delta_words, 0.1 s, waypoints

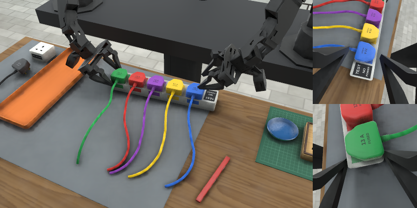R -150 593 742, 58 80 -18, -32 1 -95, 66. L 123 528 639, -65 74 16, 29 5 96, 60. Camera 1384, -2 70 72, 100 2 0

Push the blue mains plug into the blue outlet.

R left 9 up 22 away 3 tipaway 0 L right 26 up 56 near 9 tipnear 1 cw 2 close 1
